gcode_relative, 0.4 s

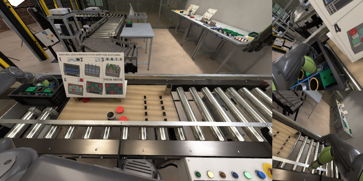R 404 -293 436, 0 0 -100, 100 0 0, 96, tips 15 -12 123, 21 106 124, 4 106 125, -13 107 122, -28 104 102. L 460 681 85, 1 -1 -100, -99 -11 0, 20, tips 16 -23 124, 16 -72 125, 6 -45 63, -11 -43 56, -22 -42 51. Base. Head 10 47. Camera 101 16 557, 67 12 -73, 17 -98 0

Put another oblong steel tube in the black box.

T2 G91 G1 X-0.4 Y-0.2 Z-13.9 A-0.1 B0.1 C-0.1 S5.3
T2 M100 (thumb) -1.8 11.4 4.5
T2 M100 (index) -1.7 -11.2 4.3
